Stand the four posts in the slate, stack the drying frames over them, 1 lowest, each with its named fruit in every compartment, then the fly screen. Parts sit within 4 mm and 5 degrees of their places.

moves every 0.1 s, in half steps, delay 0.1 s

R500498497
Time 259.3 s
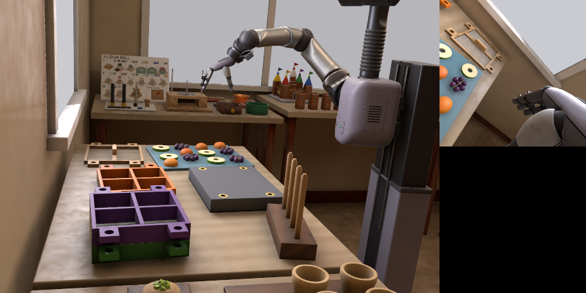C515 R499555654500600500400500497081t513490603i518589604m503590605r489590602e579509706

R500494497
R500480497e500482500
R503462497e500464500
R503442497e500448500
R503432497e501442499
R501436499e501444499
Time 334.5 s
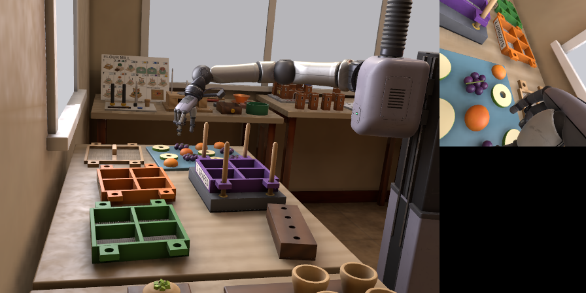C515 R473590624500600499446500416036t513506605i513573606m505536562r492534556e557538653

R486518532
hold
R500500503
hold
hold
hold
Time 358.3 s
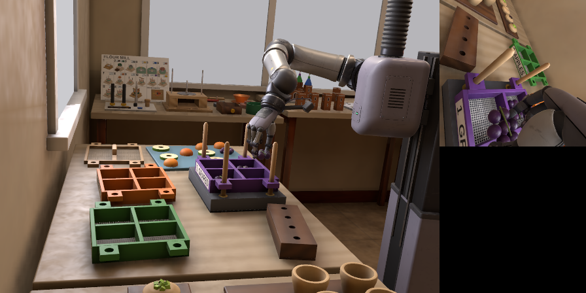C515 R528582531500600501435501424026t513512605i513564606m505536557r492535550e546522622

R491526481
hold
hold
hold
hold
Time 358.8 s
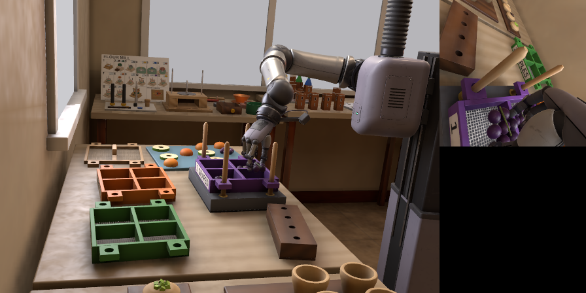C515 R526586529500600500434500424026t513512605i513564606m505536557r492535550e546524620

R501506499
R501512499
R500524500
R500534500
R500540500
R500538500
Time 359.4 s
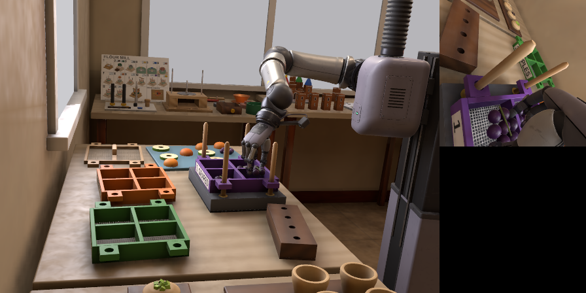C515 R526590529500600500435500424026t513512605i513564606m505536557r492535550e545527619

R500528500
R501520499t501504499i500496499
R501510499t500501500i500499500
Rt500499500i500501500
Rt500498500i500502500
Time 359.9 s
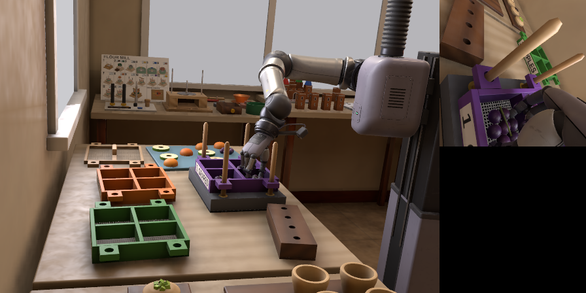C515 R526595528500600500434500424027t513511605i513565606m505536557r492535550e545529618

Rt500497500i500503500
Rt500496500i500504500
Rt500498500i500504500m500500501r500500501
Rm500500503r500499503
Rt500501500m500500504r500499504
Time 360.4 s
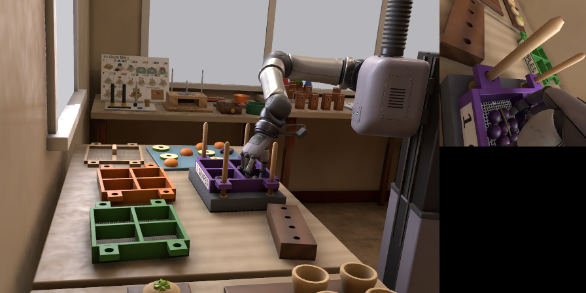C515 R526595529500600500435500424033t513508605i513570606m505536558r492535552e545529618

hold
Rm500500502r500500502
hold
Rm500500501
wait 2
R501490499
R501478499
R501454501
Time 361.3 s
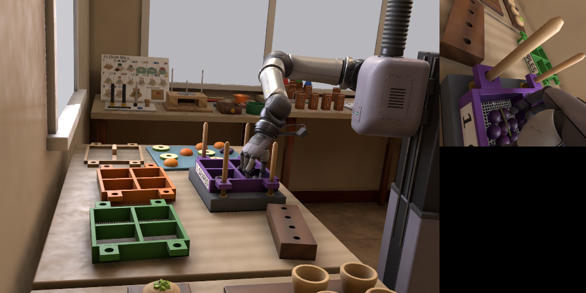C515 R526594528500600500434500424032t513509605i513570606m505536562r492534555e545528619

R501432504e504466513
R498412518500502500500e507456529
R494402538t500497500i500503500e512450546
R490402566500504500500e520448572
R488408590500504500500t500498500i500502500e527454592
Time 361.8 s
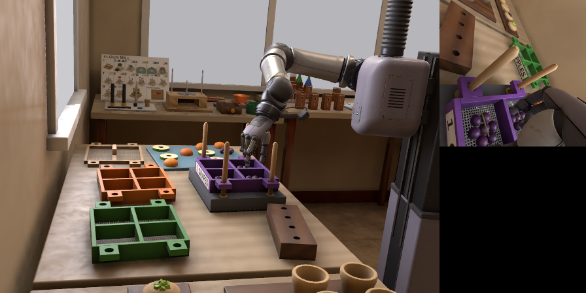C515 R525579532500600500434500425034t513507605i513571606m505536562r492534555e547519625

R484414607500506500500e535462603
R483420614e544466607
R483432617501506499500e548478605
R483448617501506499500e553488601
R482480620e554506597
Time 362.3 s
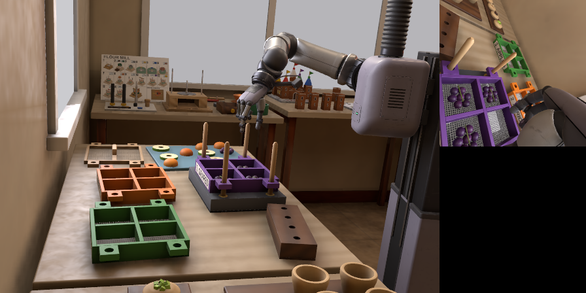C515 R522563554500600500431500428036t513506605i513573606m505536562r492534555e555513647

R481510621500506500500e556524593
R481538624500506500500e560536592
R481554624500506500500e562544585
R481562624501506499500e566546581
R481564624503506500500
